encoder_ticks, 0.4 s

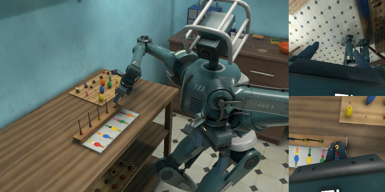R joints 110 74 -111 139 -117 89 99, 386 -318 79, 42 -28 -87, -55 -83 0, 11. L joints 25 127 1 117 133 -98 22, 270 379 281, 0 0 -100, 0 -100 0, 110. Torso joints 242. Base. Camera 611 828 822, -27 -80 -53, -94 33 -2
3304,2886,781,3629,714,3063,3179,11,2327,3488,2064,3378,3565,933,2303,110,242,0,0,2048

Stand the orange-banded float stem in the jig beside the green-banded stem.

3293,2890,778,3602,701,3043,3155,0,2327,3488,2064,3378,3565,933,2303,110,242,0,0,2048
